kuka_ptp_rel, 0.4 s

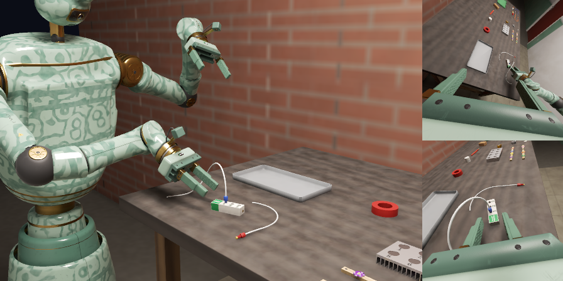R joints 69 3 -80 91 29 -94 -77, 601 83 52, 84 15 -52, 17 -99 0, 42. L joints 7 62 65 139 -123 120 -5, 370 385 310, 75 -27 -61, -11 -95 29, 110. Torso joints 232. Camera 1296 -704 436, -64 73 -24, 76 65 -1

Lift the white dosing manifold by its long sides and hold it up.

R: PTP_REL {A1 0.08, A2 -0.30, A3 -0.60, A4 -1.57, A5 -0.76, A6 1.65, A7 -0.09}
